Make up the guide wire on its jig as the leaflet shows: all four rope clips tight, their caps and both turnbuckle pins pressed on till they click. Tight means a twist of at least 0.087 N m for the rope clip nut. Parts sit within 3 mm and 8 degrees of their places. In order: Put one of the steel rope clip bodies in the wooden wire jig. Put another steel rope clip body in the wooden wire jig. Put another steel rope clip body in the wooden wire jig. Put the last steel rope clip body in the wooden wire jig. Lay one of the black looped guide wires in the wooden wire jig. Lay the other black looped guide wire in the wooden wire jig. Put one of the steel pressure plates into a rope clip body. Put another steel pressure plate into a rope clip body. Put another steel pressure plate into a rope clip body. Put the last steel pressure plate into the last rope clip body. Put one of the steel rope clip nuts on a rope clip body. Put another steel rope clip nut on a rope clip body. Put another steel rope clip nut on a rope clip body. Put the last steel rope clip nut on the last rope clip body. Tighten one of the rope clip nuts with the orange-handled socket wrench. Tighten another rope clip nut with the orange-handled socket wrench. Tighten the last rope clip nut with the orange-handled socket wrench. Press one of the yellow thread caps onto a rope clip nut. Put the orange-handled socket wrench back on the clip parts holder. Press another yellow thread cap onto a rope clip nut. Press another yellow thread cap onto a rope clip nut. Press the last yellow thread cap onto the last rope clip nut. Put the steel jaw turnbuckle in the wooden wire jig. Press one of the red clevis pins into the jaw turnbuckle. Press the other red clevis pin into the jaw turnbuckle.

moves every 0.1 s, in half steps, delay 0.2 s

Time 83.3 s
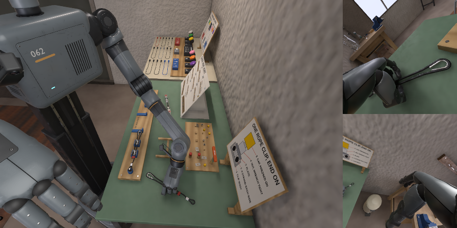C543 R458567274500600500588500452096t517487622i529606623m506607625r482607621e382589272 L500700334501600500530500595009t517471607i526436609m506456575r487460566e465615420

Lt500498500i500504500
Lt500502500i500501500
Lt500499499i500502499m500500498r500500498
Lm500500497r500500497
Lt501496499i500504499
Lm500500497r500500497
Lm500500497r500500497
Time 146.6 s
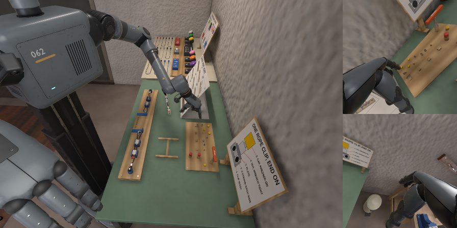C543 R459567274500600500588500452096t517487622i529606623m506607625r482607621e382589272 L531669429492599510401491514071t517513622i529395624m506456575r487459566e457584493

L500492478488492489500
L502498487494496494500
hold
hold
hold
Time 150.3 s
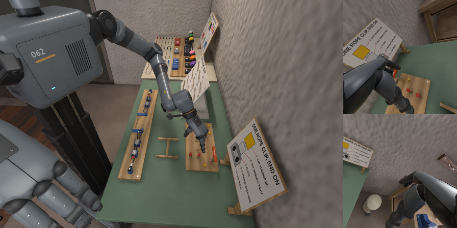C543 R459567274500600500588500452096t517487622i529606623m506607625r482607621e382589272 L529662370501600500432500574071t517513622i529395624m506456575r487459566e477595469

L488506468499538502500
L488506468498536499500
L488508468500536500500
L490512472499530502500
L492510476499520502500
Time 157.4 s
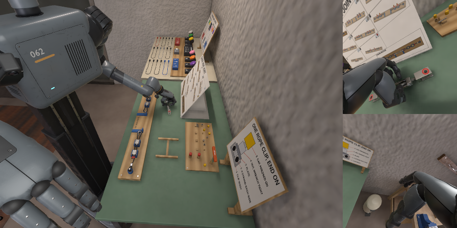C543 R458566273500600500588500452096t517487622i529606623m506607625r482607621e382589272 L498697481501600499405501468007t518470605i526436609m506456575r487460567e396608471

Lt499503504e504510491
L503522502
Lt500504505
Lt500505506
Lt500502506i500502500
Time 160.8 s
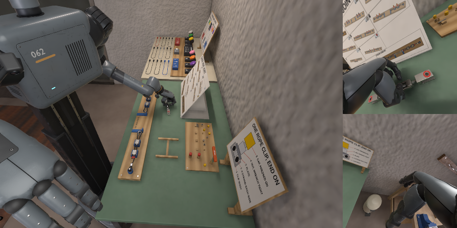C543 R459566274500600500588500452096t517487622i529606623m506607625r482607621e382589272 L499697481501600499405500468003t518467606i525440608m506456571r487459563e396608471

Lm500500502
Lt500505502
hold
hold
L491500506
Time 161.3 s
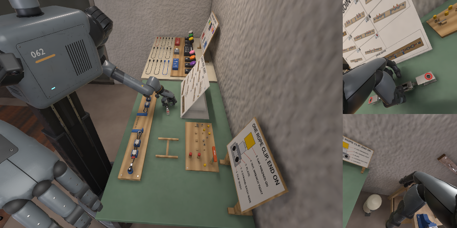C543 R458567274500600500588500452096t517487622i529606623m506607625r482607621e382589272 L499696481500600499405500468010t517472607i526435609m506456575r487460567e396608472

L488496511
L489488512t500501501
L493482510
L498486506t500497499
hold
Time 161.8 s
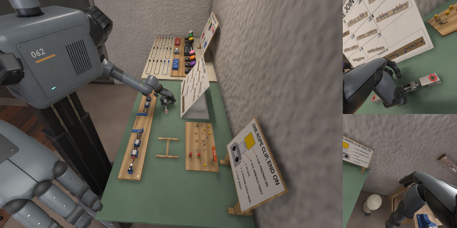C543 R458567274500600500588500452096t517487622i529606623m506607625r482607621e382589272 L497694483500600499405500468012t517475609i526435609m506456575r487460567e394605473

hold
hold
hold
hold
L497506491503506499500
L495512482503514499500
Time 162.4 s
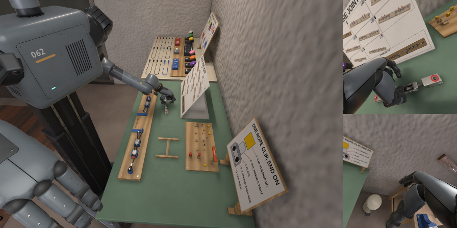C543 R459567274500600500588500452096t517487622i529606623m506607625r482607621e382589272 L497693483500600499405500468010t517472608i526435609m506456575r487460567e394605474

L496514478500518500500
L496514481500518500500
L496518488
L498522496500504500500
L498524499
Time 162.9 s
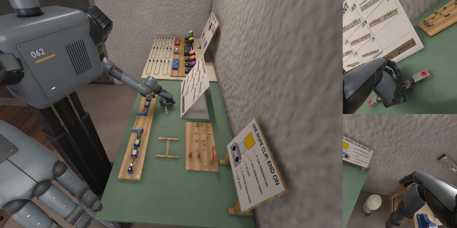C543 R458566274500600500588500452096t517487622i529606623m506607625r482607621e382589272 L496696479501600500402501481010t517472606i526435609m506456575r487460567e394604475

L500526500t501501503
L502526501
Lt501502505
L503524499t501503506
hold
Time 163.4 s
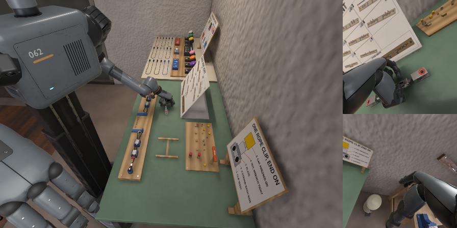C543 R457567273500600500588500452096t517487622i529606623m506607625r482607621e382589272 L495697478501600500402501482008t517470603i526435609m506456575r487460567e395604475

R508500503 Lt501502505i500502500
Lt501499504i500505500
hold
Lt501499504i500505500
Li499505500
Lt501499504
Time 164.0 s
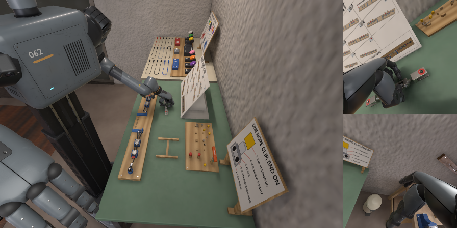C543 R457567273500600500588500452096t517487622i529606623m506607625r482607621e382589272 L495697478500600500402500482005t516469603i525440609m506456575r487460567e395604476

Lt501504504i499505500
R511498505 L505524503t501503504i500501500
Lt502501503i500502498m500500499r500500498
L503524502t502499503i500502498m500500497r500500497
R508500506
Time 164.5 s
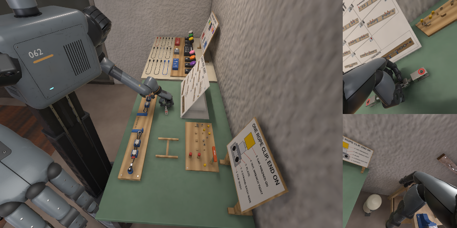C543 R457566273500600500588500452096t517487622i529606623m506607625r482607621e382589272 L495697478500600500402500482003t516469603i525444609m506456575r487460567e395604476

Lm500500497r500500497
Li500503499m500500497r500500497
Lt500501505m500500497r500500497
Lm500500497r500500497
L499518502i500502499m500500497
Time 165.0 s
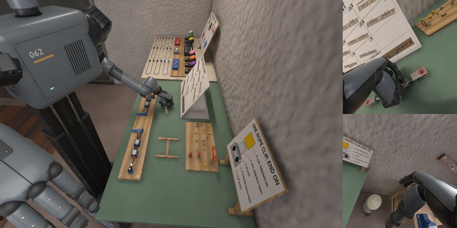C543 R458566273500600500588500452096t517487622i529606623m506607625r482607621e382589272 L495698478501600500402501482000t518466602i525446608m506456570r487460562e395604475

L499508502t500501504m500500497r500499498
R507500504 L495498504i500503500
L481484511500502500500t501500503i500503499m500499498r500499499
L462472520501504498500i500503499r500499499
L440464527501508498500t500497500i500503499m500500499r500499499
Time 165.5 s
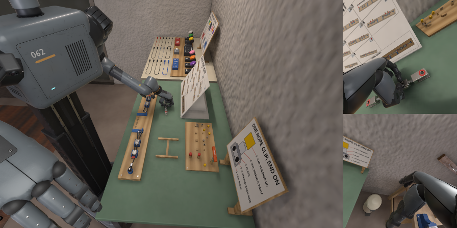C543 R459567274500600500588500452096t517487622i529606623m506607625r482607621e382589272 L494696479500600500402500482000t517466606i524448608m506456566r487459559e393603476

L427462533500512500500
L439472529500510500500t499496501i500500502m500501510r500502508
L470488516t500496501
Lt500496501r500501507
Lt500496500
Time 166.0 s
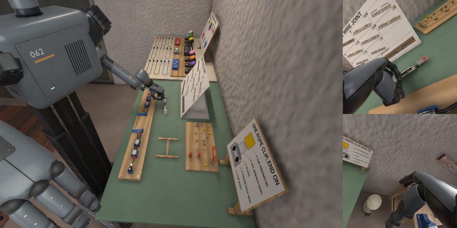C543 R458566274500600500588500452096t517487622i529606623m506607625r482607621e382589272 L480688486501600501401501489000t517463607i524450608m506457572r487460564e383589481

Lt500499500i500501500
Lt501498499i500503499m500500498r500500498
Lm500500497r500500497
L500488500t500500499i500500499r500500498
L500472500t500507501i501492500m500500501r500500501
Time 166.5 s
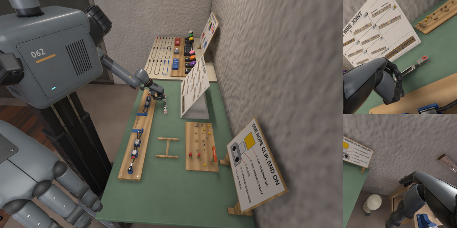C543 R458566274500600500588500452096t517487622i529606623m506607625r482607621e382589272 L480688486501600501401501489000t517461608i524450609m506456573r487460565e383589481

L500466500t500512500i501485500r500500502
L500472500t500512500i501485500m500500503r500500502
L500482500t500508500
Lm500500501r500500501
L500498500t500501500
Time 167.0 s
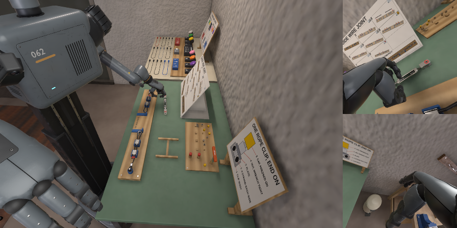C543 R458567274500600500588500452096t517487622i529606623m506607625r482607621e382589272 L480682486501600501401501489010t517472608i526435609m506456575r487460566e382585483

hold
Lt500501499i500499500
L500486500t500507500i501493500
L500464500t500511502i501488502
L502456479501502503500t500515509i501484509e486478503
L504458447499502504500t500516514i501486515e485498487
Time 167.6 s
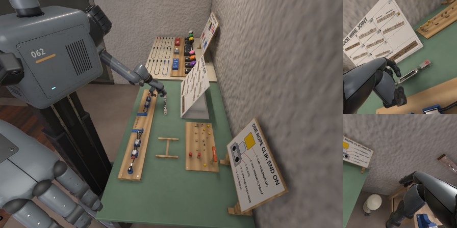C543 R459567274500600500588500452096t517487622i529606623m506607625r482607621e382589272 L480680486501600501401501489016t517476607i526431609m506456575r487460567e381583484

L509472419500504507500t500517513i501484513e492516483
L512490400500506510500t500517507i501483506
L522500392499508512500t500515501i501487501
L530504395499506512500t500510499i501490499
L544506399499506512500t500507499
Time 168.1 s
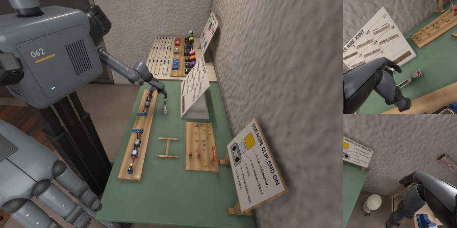C543 R458567273500600500588500452096t517487622i529606623m506607625r482607621e382589272 L482672467495600501400495493059t517504623i528401625m506456575r487460567e381587481

L557506406497508512500
L574506420497508512500
L589506437499508512500
L600504452499506512500
L606504465499506512500e629540495
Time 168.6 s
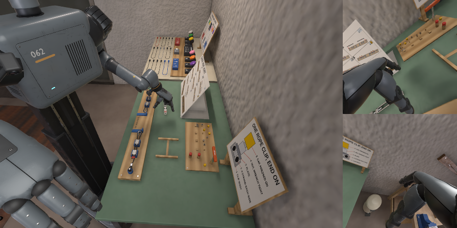C543 R458566274500600500588500452096t517487622i529606623m506607625r482607621e382589272 L494673444485599500401485499070t517513622i529396624m506456575r487460567e397601480

L605508477499506512500
L601512486498506511500
L586516491497506508500
L567522494499504504500
L541528496501502503500
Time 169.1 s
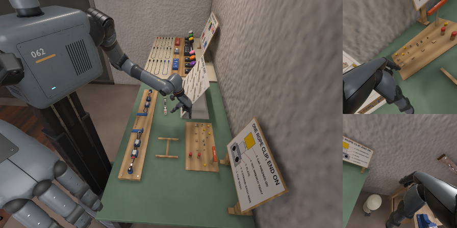C543 R459567274500600500588500452096t517487622i529606623m506607625r482607621e382589272 L523676435473596501404473505070t517513622i529396624m506456575r487460567e434612476

L516530498
L502520501
L497508501
hold
L500500500500502500500
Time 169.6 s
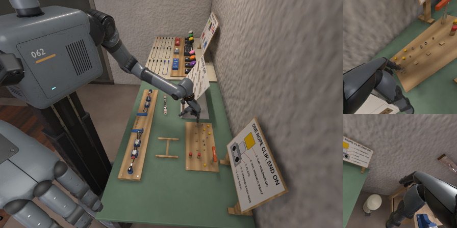C543 R459567274500600500588500452096t517487622i529606623m506607625r482607621e382589272 L530682434471596502405471507070t517513622i529396624m506456575r487460567e440614473

hold
hold
hold
L507506500
L513514499
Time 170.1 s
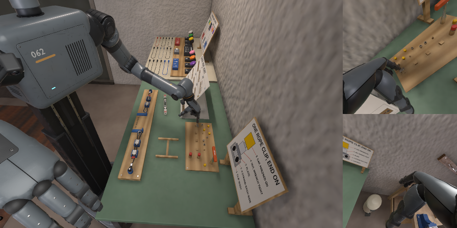C543 R459567274500600500588500452096t517487622i529606623m506607625r482607621e382589272 L530682434471596502405471508070t517513622i529396624m506456575r487460567e440613473

L511522498
L503526499
L500520500
L500514500
hold
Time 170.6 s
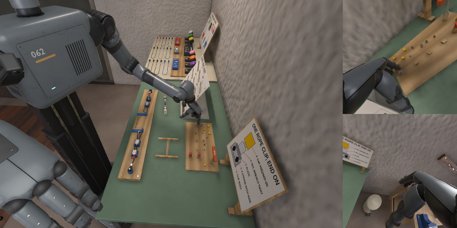C543 R459567274500600500588500452096t517487622i529606623m506607625r482607621e382589272 L532687434471596502405471508070t517513622i529396624m506456575r487460567e442614471

hold
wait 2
L500502500i500498499
L499504502
L497506501i500497499
L496508499
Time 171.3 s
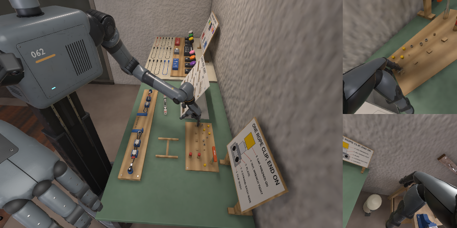C543 R458567274500600500588500452096t517487622i529606623m506607625r482607621e382589272 L532689434471596502405471508070t517513622i529396624m506456575r487460567e442615470

L498510496
L501510491
L502508487
L500506483
L496506481i500502501
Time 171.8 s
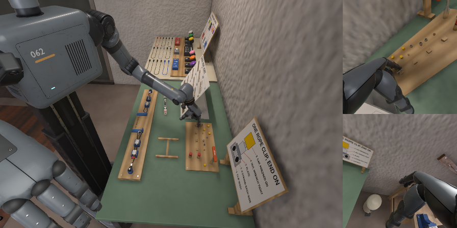C543 R458566274500600500588500452096t517487622i529606623m506607625r482607621e382589272 L533690433472596502404472507072t517513622i529392623m506456575r487460567e443615469

L492504483
L490504483i500502501
L488506485
L486506488i500503501
L482506490
